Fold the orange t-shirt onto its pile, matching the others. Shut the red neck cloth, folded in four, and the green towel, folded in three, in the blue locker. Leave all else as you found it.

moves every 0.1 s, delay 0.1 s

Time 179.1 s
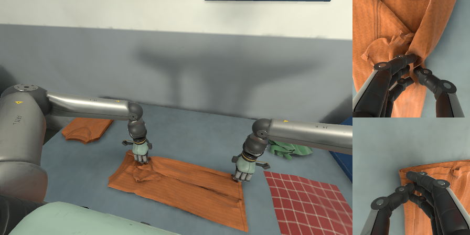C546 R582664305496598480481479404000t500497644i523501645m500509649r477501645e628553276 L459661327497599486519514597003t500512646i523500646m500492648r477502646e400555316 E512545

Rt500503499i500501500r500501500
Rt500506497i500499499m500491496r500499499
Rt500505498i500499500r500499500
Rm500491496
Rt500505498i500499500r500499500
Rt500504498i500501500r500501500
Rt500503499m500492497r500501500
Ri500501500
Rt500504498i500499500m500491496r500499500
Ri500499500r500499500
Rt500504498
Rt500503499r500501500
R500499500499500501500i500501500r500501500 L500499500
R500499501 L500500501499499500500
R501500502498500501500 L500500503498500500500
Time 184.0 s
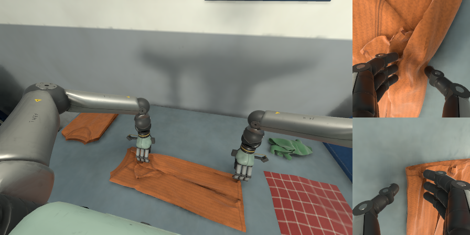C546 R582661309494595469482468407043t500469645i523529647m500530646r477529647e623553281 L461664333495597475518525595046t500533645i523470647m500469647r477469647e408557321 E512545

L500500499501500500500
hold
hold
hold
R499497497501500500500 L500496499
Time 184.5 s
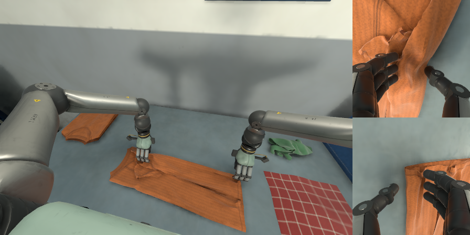C546 R582661309494595469482469407044t500468645i523529647m500530646r477529647e624553280 L461664333495597476518524595046t500533645i523470647m500469647r477469647e408557321 E512545

R498494494503500499500 L500492498501500500500
R496490491504500499500 L500487497503500499500
R494488488505500499500 L500484495504500499500
R493488484507500499500 L500484491505500499500
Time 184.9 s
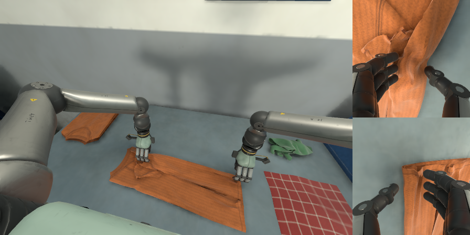C546 R580658306495597475481474405044t500468645i523529647m500530646r477529647e627551277 L461659333496598480519521596046t500533645i523470647m500469647r477469647e405554319 E512545

R492489481508500498500 L500484488506501499500e489489494
R492492481508501498500 L500487484506500499500
R492494483507500499500 L500490480505500499500
R493497484506500499500 L500493477504500499500
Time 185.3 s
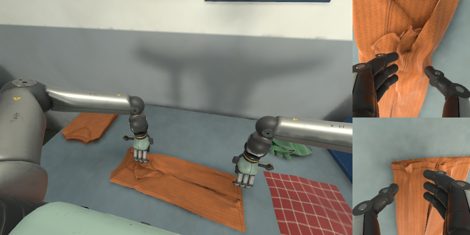C546 R577655299498599486481486403044t500468645i523529647m500530646r477529647e632550271 L461655327498599488520512597046t500533645i523470647m500469647r477469647e400552316 E512545

R494497487505500499500 L500494477504500499500
R495498488504500499500 L499496477504500499500
R496498490504500500500 L499498477503500499500
R497499491504500500500 L499499479502500500500
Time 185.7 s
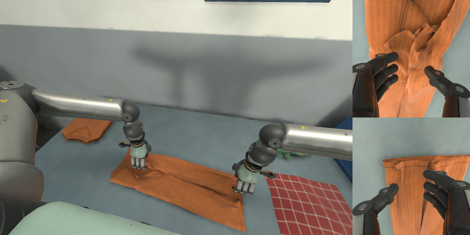C546 R575654294499600493480493402044t500468645i523529647m500530646r477529647e634550268 L461653317499600494520506598046t500533645i523470647m500469647r477469647e395552313 E512545

R498499493503500499500 L500499484502500500500
R499500495 L500499489
R499500497501500500500 L499499492
hold
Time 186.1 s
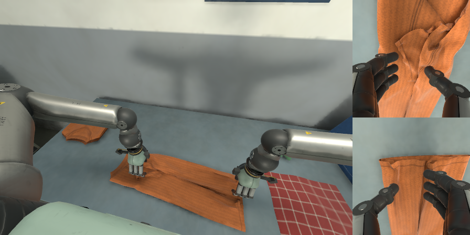C546 R574654292499600497480497402044t500468645i523529647m500530646r477529647e635550267 L461653312499600496520504598046t500533645i523470647m500469647r477469647e394553312 E512545

L500499498501500500500
hold
L500500499500500500500
hold
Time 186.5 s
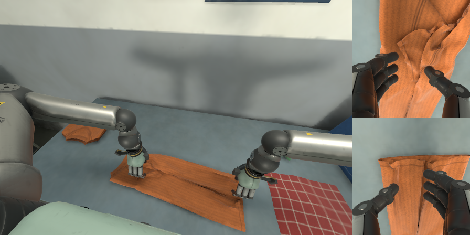C546 R574654292499600497480497402044t500468645i523529647m500530646r477529647e635551267 L461653312499600497520504598046t500533645i523470647m500469647r477469647e394553312 E512545

hold
R500500499 L499500499t500498500i500501500m500502500r500502500
R501501499 L497501499t500496499i500502500
R501502499 L495503498t500498500
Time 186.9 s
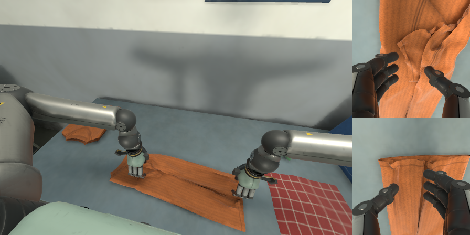C546 R574655292499600497480497402044t500468645i523529647m500530646r477529647e635551267 L460653312499600496520504598044t500532645i523470647m500470647r477470647e394553312 E512545

R500503499e497500503 L493504498i500501500
R500505499e497500504 L492506498e494501494
R501506500 L491507497
R501507500 L492507498
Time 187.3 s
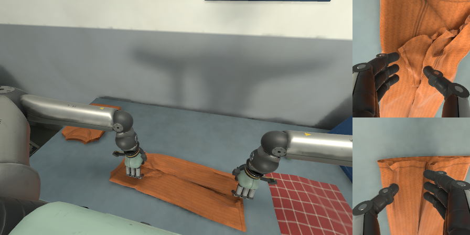C546 R575656292499600497481497402044t500468645i523529647m500530646r477529647e635550268 L457655311499600496520504598042t500531645i523471647m500471647r477471647e391553310 E512545

R501508499 L492509498
R501509499 L493510498
R501510499 L495510498
R500511499 L498511499501499500500
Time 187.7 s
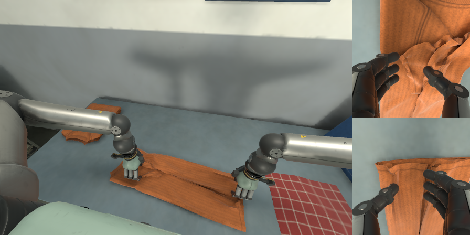C546 R575661292499600497480496402044t500468645i523529647m500530646r477529647e635553268 L454660311499600496520504598042t500531645i523471647m500471647r477471647e389556308 E512545

R500511499 L499511499
R501511499500500499500 L500511499
R500511499 L500511499
R500510500 L500509499
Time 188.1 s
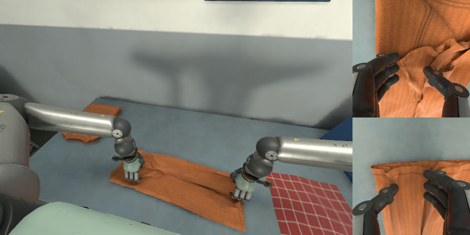C546 R575666292500600496480496402044t500468645i523529647m500530646r477529647e633556270 L454666310499600497519503598042t500531645i523471647m500471647r477471647e390559308 E512545

R500508499 L500507500
R500505499 L500505499
R500503499 L500503499
hold
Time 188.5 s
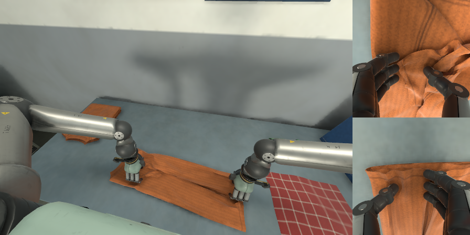C546 R575668292500600496481497402044t500468645i523529647m500530646r477529647e633558270 L454668311499600497519503598042t500531645i523471647m500471647r477471647e390560309 E512545

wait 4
Rt500503500i500496500m500497500r500496500 Lt500496500i500504500m500504500r500504500
Rt500505500i500495500m500495500r500495500 Lt500494500i500505500m500505500r500505500
Ri500495500r500495500 L500499498i500505500m500505500r500505500
Rt500505500i500495500m500495500r500495500 L500499497t500494500i500505500m500505500r500505500
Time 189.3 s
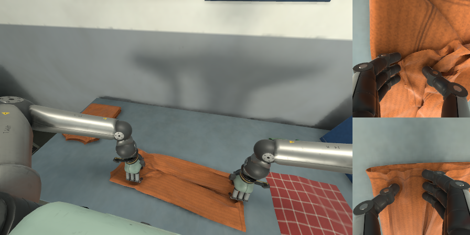C546 R575668292500600497480497402037t500472645i523525647m500526646r477525647e633558270 L454668311499600497519503598034t500527645i523475647m500475647r477475647e390560309 E512545

Rt500505500i500495500m500496500r500495500 L500499497t500494500i500505500m500505500r500505500
Rt500505500i500495500m500496500r500495500 L500499497t500494500i500505500m500505500r500505500
Rt500505500i500495500m500496500r500495500 L499500497t500494500i500505500m500505500r500505500
Rt500505500i500495500m500496500r500495500 L499500497t500494500i500505500m500505500r500505500
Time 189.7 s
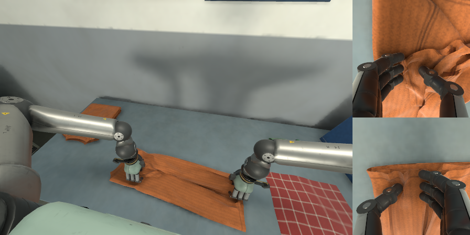C546 R575668292500600497480497402026t500477645i523520647m500521646r477519647e633558270 L454668309499600497519503598021t500520645i523481647m500481647r477481647e390560308 E512545

Rt500505500i500495500m500496500r500495500 L500499497t500494500i500505500m500505500r500505500
Rt500505500i500495500m500496500r500495500 L500499497t500494500i500505500m500505500r500505500
Rt500505500i500495500m500496500r500495500 L500499497t500494500i500505500m500505500r500505500
Rt500505500i500495500m500496500r500495500 Lt500494500i500505500m500505500r500505500
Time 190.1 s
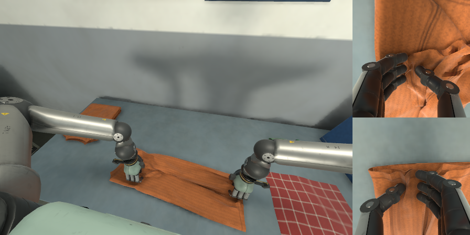C546 R575668292500600497480497402017t500482645i523515647m500517646r477514647e633558270 L454668309499600497519503598010t500514645i523486647m500486647r477486647e390560308 E512545

Rt500505500i500494500m500495500r500494500 Lt500494500i500505500m500505500r500505500
Rt500505500i500494500m500495500r500494500 Lt500494500i500506500m500506500r500506500
Rt500505500i500494500m500495500r500494500 Lt500494500i500506500m500506500r500506500
Rt500505500i500494500m500495500r500494500 Lt500494500i500506500m500506500r500506500
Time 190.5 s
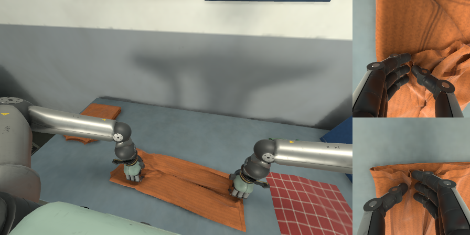C546 R575668292500600497480497402008t500486645i523509647m500512647r477508647e633558270 L454668309499600497519503598000t500508646i523493647m500491648r477492647e390560308 E512545

Rt500506500i500494500m500495500r500494500 Lt500493499i500506500m500507499r500506500
Rt500506500i500494500m500495500r500494500 Li500506500m500509499r500506500
Rt500506499i500495499m500494499r500495499 Lt500491496i500504498m500508497r500504498
R500499499t500507499i500496499m500494499 Lt500480489i500509495m500515493r500509495
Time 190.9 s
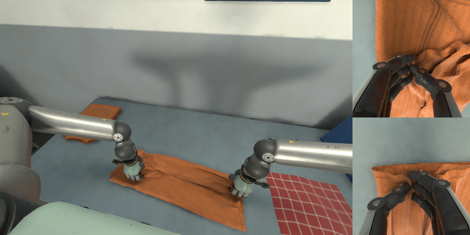C546 R575668292500600497480497402001t500490646i523502647m500509648r477502647e633558270 L454667309499600497519503598000t500506646i523500646m500491649r477500646e390560308 E512545

R500498500t500502499m500493499 L500497500t500471482i500513493m500521490r500513493
R500497500t500511495i500494498m500493497r500494498 L500495500t500471481i500513494m500523489r500512494
R500495500t500522488i500489495m500487494r500489495 L500493500i500508496
R500494500t500531481i500485492m500482491r500485492 L500491500t500480485
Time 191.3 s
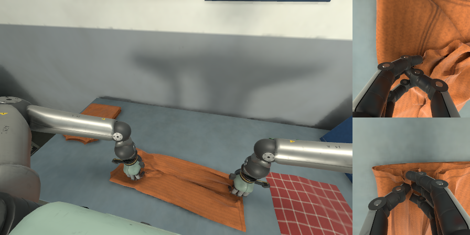C546 R575667293500600497480497402000t500493645i523494644m500511648r477495644e633557270 L454665309499600497519503598000t500495641i523512640m500487650r477512640e389559308 E512545

R500493500500500501500 L500490500t500481486
R500492500i500494496 L500489501
R500492500t500523484r500497498 L500489501
R500493500t500520486m500475489 L500489501e500491501
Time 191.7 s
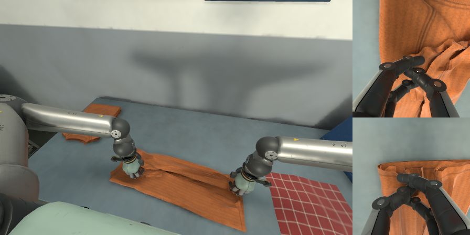C546 R575664293499600497481496402000t500502641i523486639m500516650r477487640e634556269 L454661310499600497519503598000t500495642i523513639m500486650r477513639e389557307 E512545

R500494500 L500491500499501500500t500510503i500483507m500510496r500483507
R500495500i500500501 L500493500
L500495500500500500500i500486506r500486506
R500498499 Lt500478485i500509495m500524489r500509495
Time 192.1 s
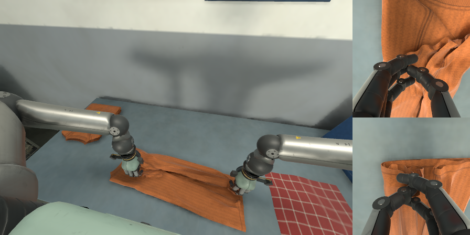C546 R575662293499600496480496402000t500502641i523486640m500516650r477487640e634555269 L454658310500600496520504598000t500504645i523498646m500490649r477498646e388555307 E512545

Lt500502500i500498501m500506497r500498501
L500499499
R501499499 Lm500507497
Lt500495497i500501500m500511496r500501500
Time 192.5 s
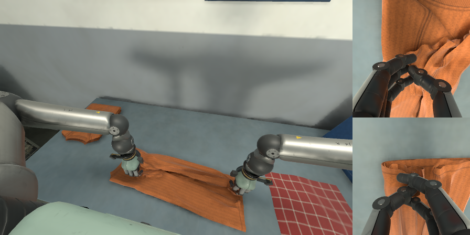C546 R575662293499600496480496402000t500502641i523486640m500516650r477487640e634555269 L454658310500600496520504598000t500504644i523497646m500491648r477497646e388555307 E512545

Lt500486493i500507497m500514494r500507497
Lt500485492i500508496m500514494r500508496
Lt500491495i500503498m500512495r500503498
Lt500497498i500497501m500511496r500498501
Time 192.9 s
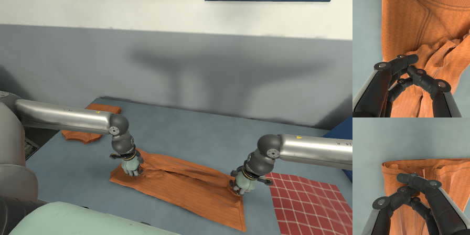C546 R575662293499600496480496402000t500502641i523486640m500516650r477487640e634554268 L454658310500600496520504598000t500501643i523504643m500490649r477504643e388555307 E512545

Lt500495497i500497501m500512495r500497501
Lt500492495i500499500m500514494r500499500
Lt500489494i500503499m500515494r500502499
Lt500486492i500504498m500517493r500504498
Lt500485491i500504498m500517492r500504498
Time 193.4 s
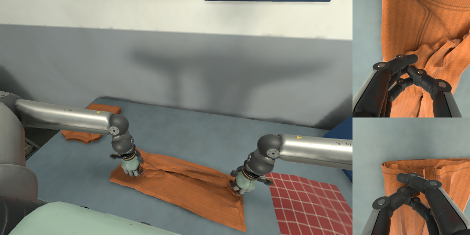C546 R575662293499600496480496402000t500502641i523486640m500516650r477487640e634554268 L454658310500600496520504598000t500501642i523503643m500490649r477503643e388555307 E512545

Lt500491495i500501500m500515494r500501500
Lt500494497i500498501m500514494r500498501
Li500497502
Lt500496498i500497502m500513495r500497502
Li500498501r500498501
Lt500496498i500498501m500512495r500498501
Lt500497498
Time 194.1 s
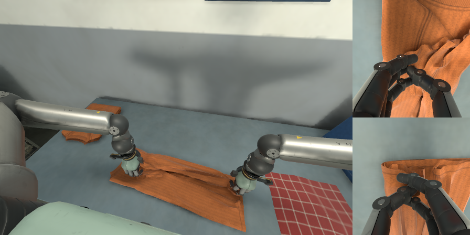C546 R575662293499600496480496402000t500502641i523486640m500516650r477487640e634554269 L454658310500600496520504598000t500501643i523501645m500489649r477501645e388555307 E512545

Lt500495498
Lt500493497i500501500m500513495r500501500
Lt500493496i500501499r500501499
Lt500496498i500499500m500511496r500499500
Lt500498499m500510496r500498501
Lt500494497i500500499m500513495r500500501
Lt500492496i500502499m500514494r500502499
Lt500493496i500501500m500513495r500502499
Lt500494497m500512495r500500499
hold
Lt500495497r500499500
Lt500494497m500513495r500500501
Lt500493496r500501500
hold
Lt500496497i500498500m500510495r500498500
L500500499t500510501i500486502m500498497r500486502
L501501499t500523503i500476503m500485498r500475503
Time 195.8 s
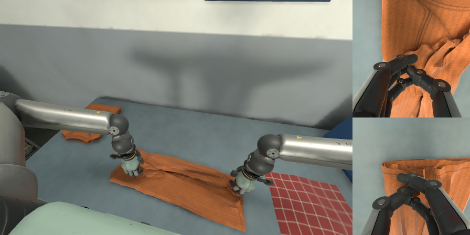C546 R575662293499600496480496402000t500502641i523486640m500516650r477487640e634554269 L454658310500600496520504598000t500501642i523501644m500489649r477501644e388555307 E512545

L501502499t500528503i500472502m500487499r500472502
L500503500t500524502i500479501m500483500r500479501
L500504500t500515500
L500503500
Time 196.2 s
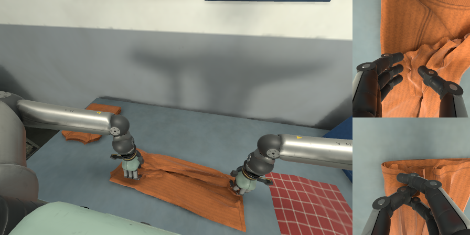C546 R575662293499600496480496402000t500502641i523486640m500516650r477487640e634554269 L454660310500600496520504598035t500527645i523473647m500474647r477473647e389556308 E512545

L500502499
L500502499
hold
L501500499
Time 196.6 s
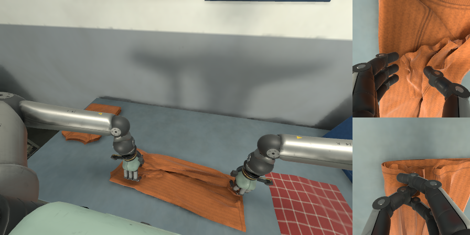C546 R575662293499600496480496402000t500502641i523486640m500516650r477487640e634554268 L454661311499600496520504598044t500531645i523470647m500470647r477470647e389556308 E512545

hold
L500500499
hold
hold
L500500499
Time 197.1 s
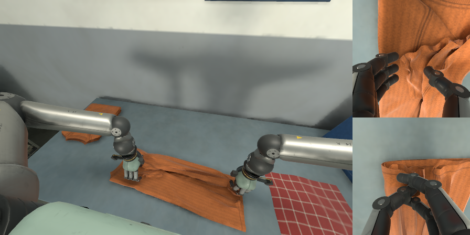C546 R575662293499600496480496402000t500502641i523486640m500516650r477487640e634554269 L454661311500600496520504598044t500532645i523470647m500470647r477470647e389556308 E512545

L500502499
L500504499
L500505500
L500506500
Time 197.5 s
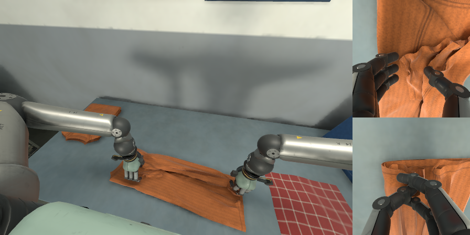C546 R575662293499600496480496402000t500502641i523486640m500516650r477487640e634554269 L454663311500600496520504598044t500532645i523470647m500470647r477470647e390557308 E512545

L500508499500499500500
L500508499
L500507499
L500506499501500500500
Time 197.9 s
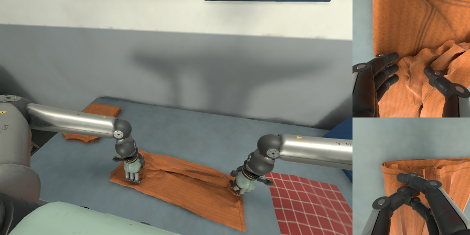C546 R575662293499600496480496402000t500502641i523486640m500516650r477487640e634554268 L454667311499600496519504598044t500532645i523470647m500470647r477470647e390559309 E512545

L500506499
L500504499
hold
L500500499
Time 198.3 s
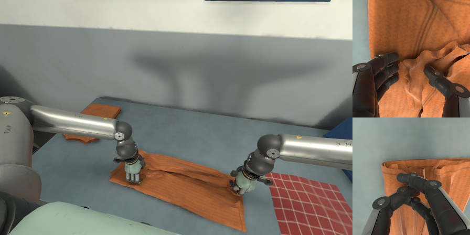C546 R575662293499600496480496402000t500502641i523486640m500516650r477487640e634554269 L454669311499600497519503598044t500532645i523470647m500470647r477470647e390560309 E512545

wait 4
Lt500497500i500504500m500504500r500504500
Lt500495500i500506500m500506500r500505500
Lr500505500
Lt500495500i500506500m500506500r500505500
L500500498t500495500i500506500m500506500r500505500
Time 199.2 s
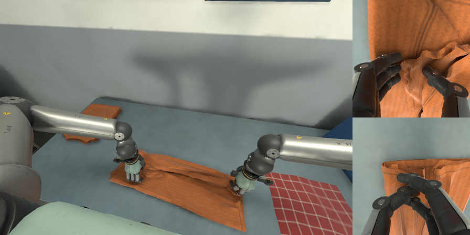C546 R575662293499600496480496402000t500502641i523486640m500516650r477487640e634554268 L454669311499600497519503598033t500527645i523477647m500477647r477476647e390560309 E512545

L500499497t500495500i500506500m500506500r500505500
L499499497t500495500i500506500m500506500r500505500
L499499497t500495500i500506500m500506500r500505500
Lt500495500i500506500m500506500r500506500
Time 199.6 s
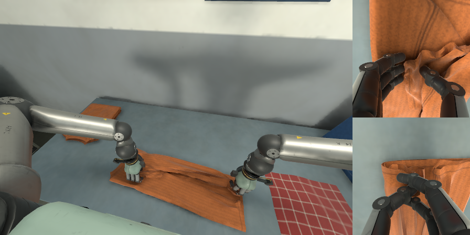C546 R575662293499600496481496402000t500502641i523486640m500516650r477487640e634554269 L454668310500600497519503598021t500522645i523484647m500483647r477482647e390560309 E512545

L500500498t500495500i500506500m500506500r500506500
L500500498t500495500i500506500m500506500r500506500
Lt500495500i500506500m500506500r500506500
Lt500495500i500506500m500506500r500506500
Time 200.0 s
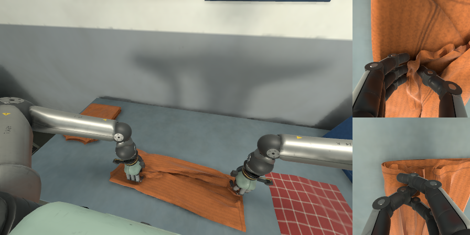C546 R575662293499600496480496402000t500502641i523486640m500516650r477487640e634554268 L454668309499600497519503598010t500517645i523491647m500490647r477489647e390561308 E512545

Lt500495500i500506500m500507500r500506500
Lt500495499i500506499m500507499r500506499
Lt500494499i500507499m500507499r500506499
Lt500494500m500506499r500506500
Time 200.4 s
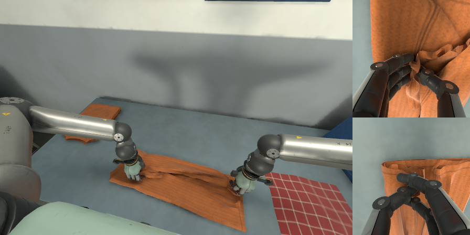C546 R575662293499600496480496402000t500502641i523486640m500516650r477487640e634554269 L454668309499600497519503598002t500515645i523498647m500495648r477495647e390561309 E512545

Lt500499500r500505500
Lt500495498m500505498r500502499
Lt500483492i500508497m500512495r500507496
Lt500473485i500513493m500517491r500512493
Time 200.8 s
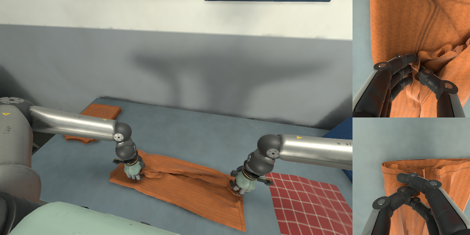C546 R575662293499600496480496402000t500502641i523486640m500516650r477487640e634554269 L454668309499600497519503598001t500513645i523503645m500495648r477500645e390561308 E512545

L500499499t500469482i500514492m500520490r500513493
L500498499
L500496499t500475485i500504498r500505498
L500493499
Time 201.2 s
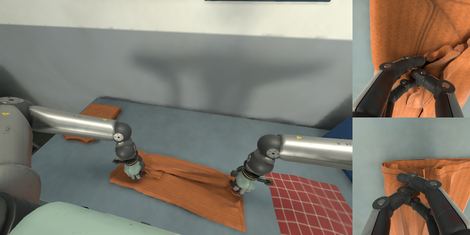C546 R575662293499600496480496402000t500502641i523486640m500516650r477487640e634554268 L454667309499600497519503598000t500502641i523514639m500488651r477510640e390560308 E512545

L500491499t500481488m500527487
L500490500
L500489500
L500489500
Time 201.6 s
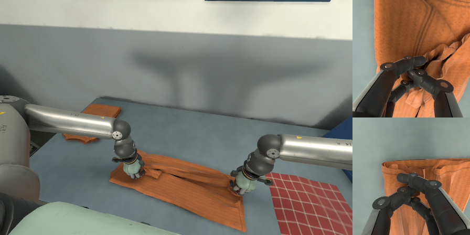C546 R575662293499600496481496402000t500502641i523486640m500516650r477487640e634554268 L454663310499600497519503598000t500501640i523514639m500487651r477510640e389558308 E512545

L500489500
L500491499
L500492499499501500500
L500494500
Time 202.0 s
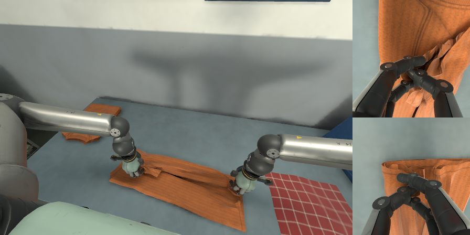C546 R575662293499600496481496402000t500502641i523486640m500516650r477487640e634554269 L454660310500600496520504598000t500501640i523514639m500487651r477510640e388557307 E512545

hold
L500499499
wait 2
R500498500 L500496500
R500497501 L500493500
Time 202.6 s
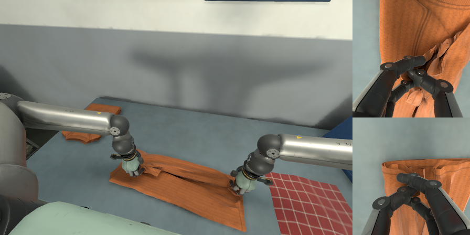C546 R575662293499600496481496402000t500502641i523486640m500516650r477487640e634554268 L454659310500600496520504598000t500501640i523514639m500487651r477510640e388556307 E512545

R501495503 L501489502e502492502
R501493504500501500500 L501485503501501500500
R502493505500502500500 L502482505
R502493506 L502482506500502501500
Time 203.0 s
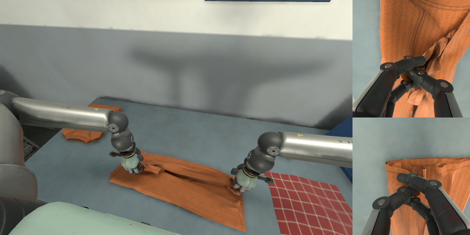C546 R576659296499600496479496402000t500502641i523486640m500516650r477487640e634553269 L455652312500600497521503598000t500501640i523514639m500487651r477510640e388552307 E512545

R502493507500501500500 L503482507500502501500
R503494508500502500500 L503482509
R503495508 L503483510500501500500e503486502
R503496508500501500500e497495504 L504483511499502500500e507480504
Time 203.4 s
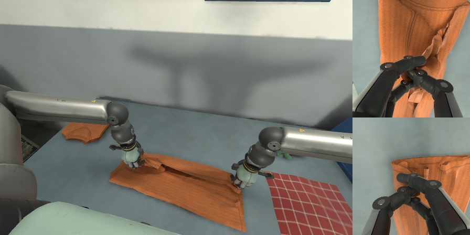C546 R577657300499600496477496403000t500502641i523486640m500516650r477487640e634551269 L456644317499600497523503597000t500501640i523514639m500487651r477510640e389547308 E512545

R503497508499502500500 L504484513499502500500e507483504
R503497508 L504485514499502500500e507488504
R502498508499501500500 L504487514e507487504
R502497508499501500500 L505487515499501500500e510483505
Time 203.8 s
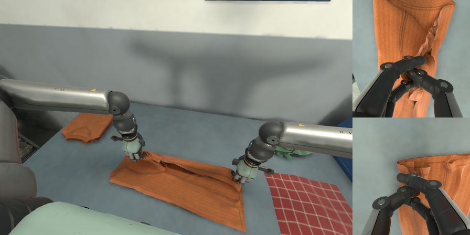C546 R578656303499600495475495403000t500502641i523486640m500516650r477487640e633550270 L457639322499600495525505597000t500501640i523514639m500487651r477510640e392541309 E512545

R503498508 L505488515e510486505
R503498508499501500500 L505489515500501500500
R503498509499502500500 L505490516499502500500
R503499509 L505491517
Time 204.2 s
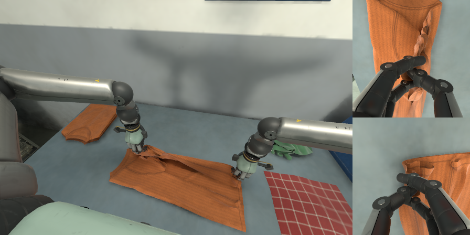C546 R579655308499600493473493404000t500502641i523486640m500516650r477487640e631549272 L460634331499600493527507596000t500501640i523514639m500487651r477510640e396536311 E512545

R503500509499501501500 L505493518
R503500509498500501500 L505494518499500501500
R503501508498500500500 L506494517
R503502509498500500500 L506495518
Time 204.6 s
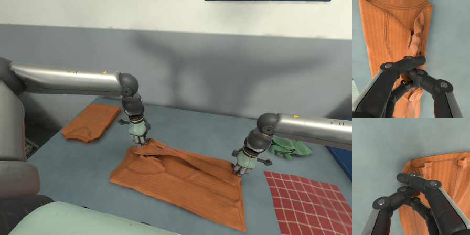C546 R581656311498600491473491404000t500502641i523486640m500516650r477487640e630549274 L462632338498600492527508596000t500501640i523514639m500487651r477510640e401534314 E512545

R502502508 L506495518500500500500e516491507
R502502508499500500500 L506496518499500500500e519486507
R503502508498500500500 L506496518e518490507
R503502508498500501500 L506497518
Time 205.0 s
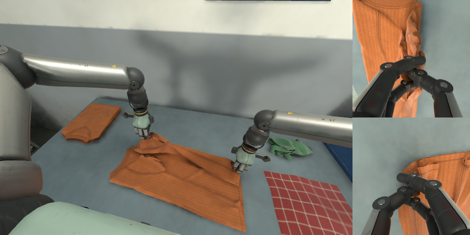C546 R582657316498599487473487405000t500502641i523486640m500516650r477487640e627550277 L465630347498600491527509596000t500501640i523514639m500487651r477510640e408530317 E512545

R503503508498500501500 L506498519499500500500
R503503508 L505499518
R503503508498500500500 L505501518499500500500
R502503507497500500500 L505502518
